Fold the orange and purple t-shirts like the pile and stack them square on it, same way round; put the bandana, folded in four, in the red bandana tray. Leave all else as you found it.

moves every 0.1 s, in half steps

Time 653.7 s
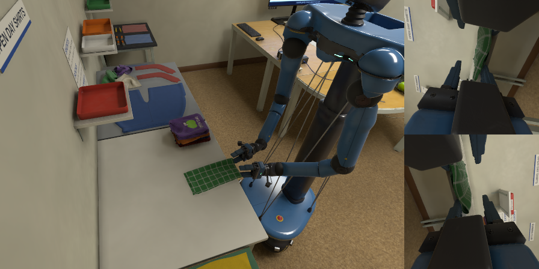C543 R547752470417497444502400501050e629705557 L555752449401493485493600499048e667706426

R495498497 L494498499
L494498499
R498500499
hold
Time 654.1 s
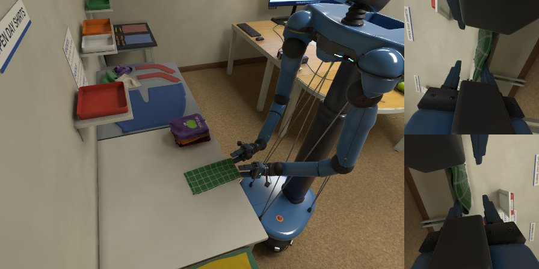C543 R546752469417497444502400501050e629705557 L554752449401493485493600499048e667707427

hold
R500500500500500500460 L500500500500500500460
R500500500500500500460 L502502501500500500460
R502502501500500500460 L502502501500500500460
L503502499500500500460
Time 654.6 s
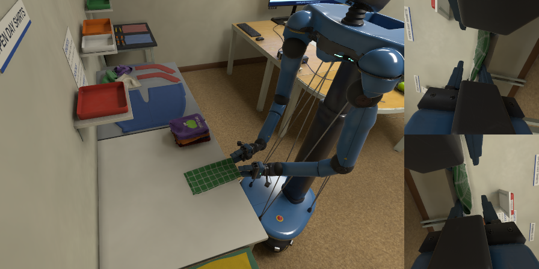C543 R546752469417497444502400501038e629705556 L554752449401493485493600499031e666707427

R503502499500500500462 L504502500500500500469
R501502498 L504502500
R500502500
L502500501
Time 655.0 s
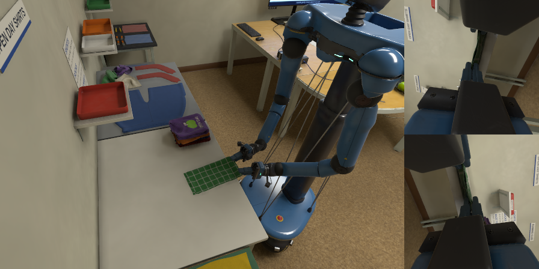C543 R547752469417497444503400501008e629706556 L555753449401493485493600499005e667707427

hold
L500500500
hold
hold
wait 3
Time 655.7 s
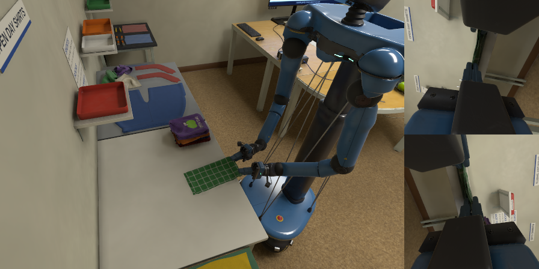C543 R547753469417497444502400501008e629706556 L555753449401493485493600499002e666707427

R500494500 L500492500499500497500
R500488500501500498500 L498486499500500496500
R498480499503500495500 L498482499501500494500
R497476498503500495500 L498476499500500491500
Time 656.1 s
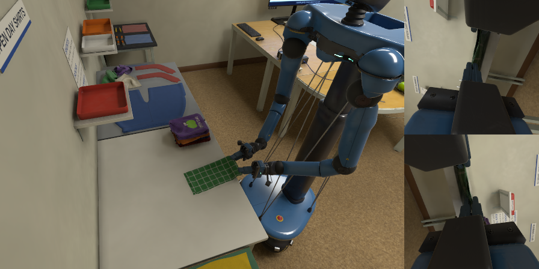C543 R546750469417499444500400500008e630705558 L554750449401496485496600499002e669706425

R496474500503500495500 L497474498500500491500
R496476500503500495500 L497474498502500492500
R494474499505500496500 L497476498502500492500
R494474499505500496500 L494474499500500491500
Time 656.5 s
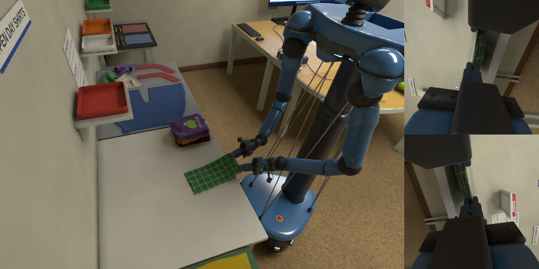C543 R545745469417504444497400497008e632704561 L554745449401503485503600500002e673705423

R494476499503500495500 L492474498500500491500
R493476496503500495500 L493474496502500492500
R492476498503500495500 L493476496501500494500
R490476497503500495500 L490476497501500494500
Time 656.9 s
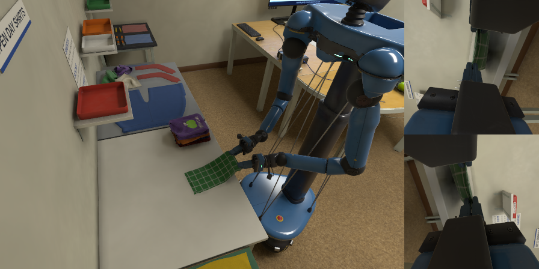C543 R544739468418509444493400495008e634703562 L552739448401509485509600501002e676704423

R490476497503500495500 L490476497501500494500
R490476497505500496500 L490476497501500494500
R489476496506500494500 L489476496501500494500
R489476496503500495500 L489478496501500494500
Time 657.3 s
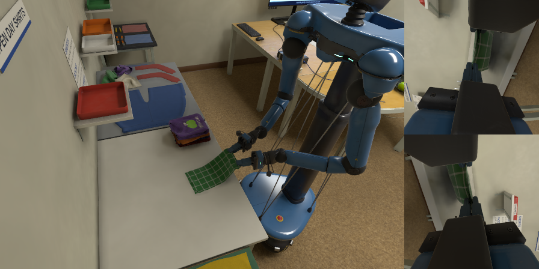C543 R541734468418514444488401492008e635703562 L550734447402514486514599502002e677704424

R491480495502500497500 L491480495501500494500
R493486496502500497500 L492484498500500496500
R495492497
L498498499
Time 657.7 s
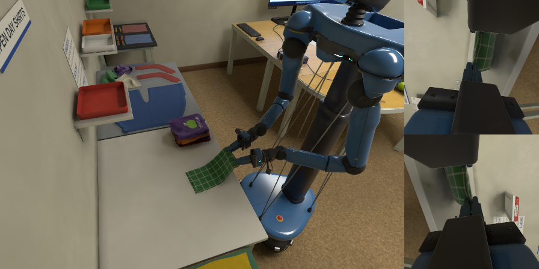C543 R540731467419517444486401491008e635703561 L548731447403517486517599502002e677704424

hold
hold
hold
R494492499501502498500 L495492497502500497500
R489484496502502497500 L490484494503500495500
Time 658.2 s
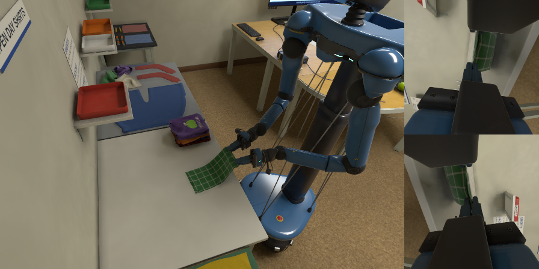C543 R539730467419517445485402491007e635703561 L547730447403518486518598503002e677704425

R483476493503500495500 L483476493503500495500
R480470491504500493500 L479472493501500494500
R478468490504500493500 L477468492501500494500
R480470491503500495500 L477468492503500495500
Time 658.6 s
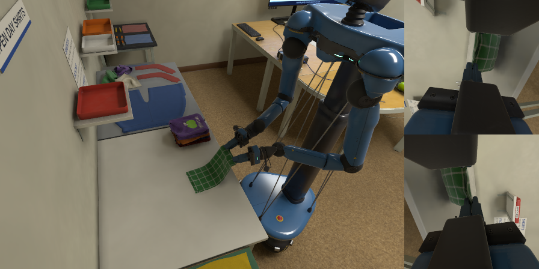C543 R535724465419522445481403488007e634704558 L543724445404523486522597504002e675705427

R479470493500500496500 L478470490503500495500
R480468491500500496500 L478470490
R477470492502500497500 L477468492502502497500
R477468492 L477470492
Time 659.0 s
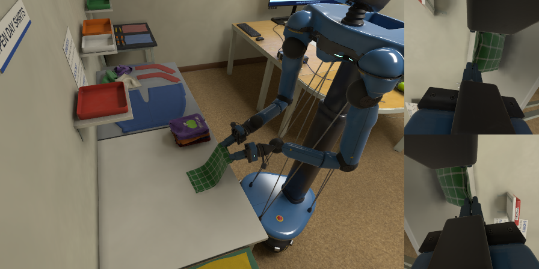C543 R530718463420525445478403487007e632706553 L538718443404526487525597506002e672706430

R477470492501502498500 L477468492501500498500
R475468491501502498500 L475468491499500497500
R474464490501502498500 L472464489
R470458488 L468460487501502498500
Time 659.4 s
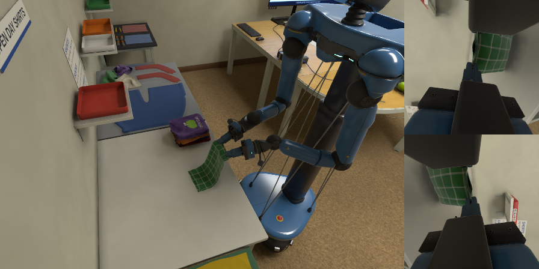C543 R525711461420527447476404487002e628707548 L532710441405527488527596506002e666707432

R467456489 L466456488
R467458489501502498500 L466456488500502500500
R467458489 L467458489
R467456489500502500500 L467458489
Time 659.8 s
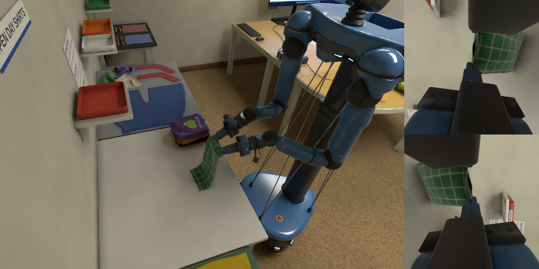C543 R518701459420528447475404487002e621708541 L525701438405528489527596506002e657708435

R467456489 L466458488500502500500
R467456489499502502500 L466456488
R467458489 L467456489
R469458490500502500500 L468456487
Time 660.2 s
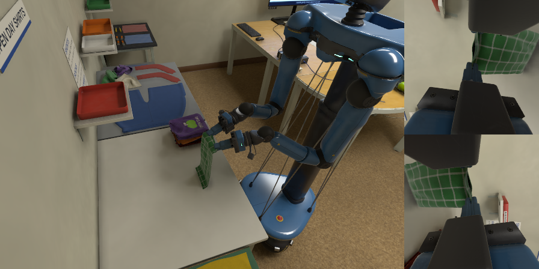C543 R510692456419527448476404488002e613708534 L517692436404528490527596505002e646708436

R469454490500502500500 L466456488499502502500
R467452489 L466454488
R466448488499502502500 L464448487
R464444487 L463444488
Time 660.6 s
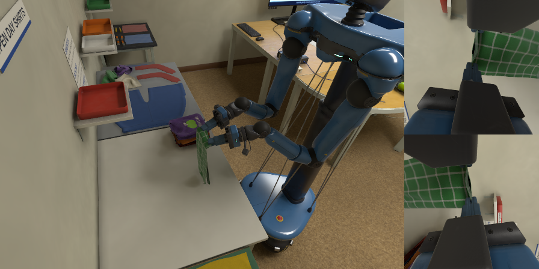C543 R503681454418526449476404488002e604707527 L510681433404527491527596505002e634707436

R461442487 L461442487500502500500
R461440487 L462440486499502502500
R463440488501502503500 L464440487
R466440488 L463442488499500502500
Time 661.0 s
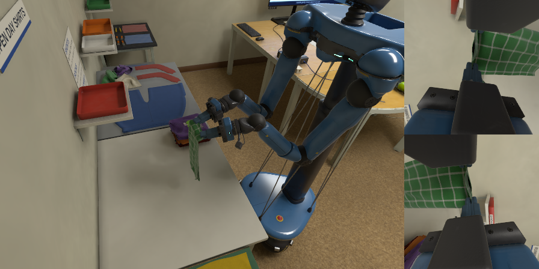C543 R494668451417526450477403488002e593703518 L501668430404526492526596504002e620703435

R466440488 L463440488
R465438489499500502500 L464438487501502503500
R465438489498500503500 L466438488
R466438488 L465440489499500502500
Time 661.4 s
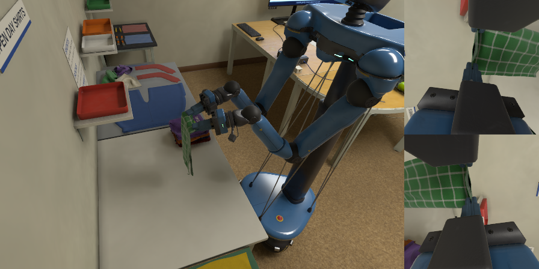C543 R486655448417524450479403489002e581697511 L493655427403525493525597504002e607697434

R466438488499502502500 L465438489498500503500
R466438490499502502500 L466438488
R466438490 L466438488499500502500
R467438489498500503500 L466438490499500502500
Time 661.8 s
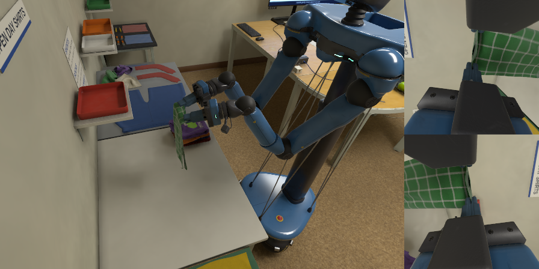C543 R479641446416523451479403489002e571688505 L485642425403523492523597503002e595688432

R467438489 L466436490
R468438491498500503500 L469438490498502503500
R473446491 L474448490
R481460494501500503500 L479460493
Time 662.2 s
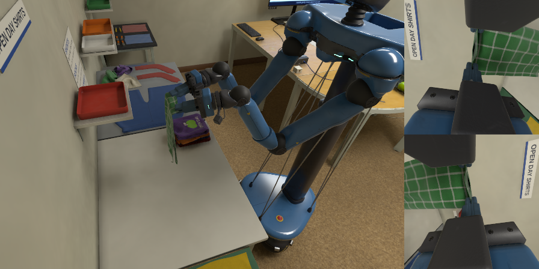C543 R472629444416521450481402491002e562680500 L478629423403521493521598502002e585679430

R490476497 L490476497
hold
hold
hold
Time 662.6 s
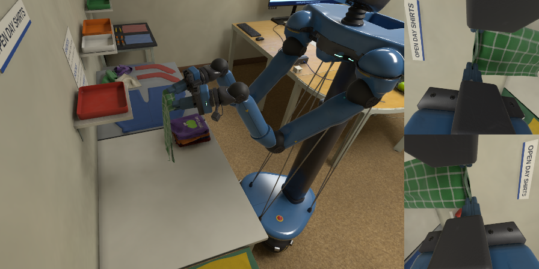C543 R470626443415520451482402490002e560677499 L477626422402521493521598502002e583677430

hold
hold
hold
hold
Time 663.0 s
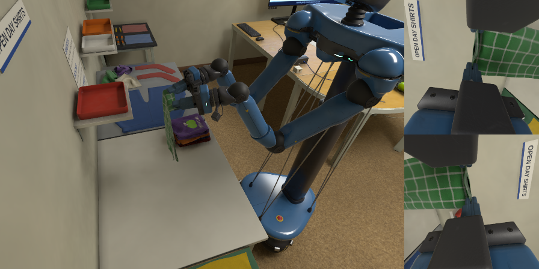C543 R470626443415520451482402490002e560677499 L477626422402521493521598502002e583677430

hold
R502494501 L500494500
R500484500e500486500 L500484500e502486501
R500472500e502472501 L500472500e502472501
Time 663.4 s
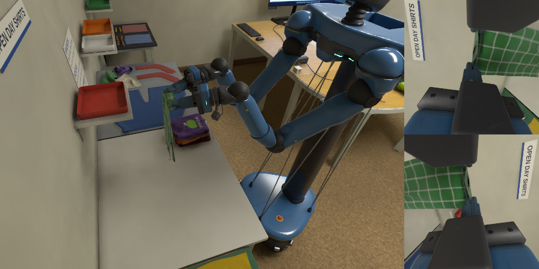C543 R470624443415520451482402490002e560676499 L476625422402521493521598502002e583675430

R502462501e502462501 L502460501e502462501
R502452501e499456497 L502452501e499458502
R502446501e496452495 L502446501e496452500
R502452501e499456497 L502452501e497456501
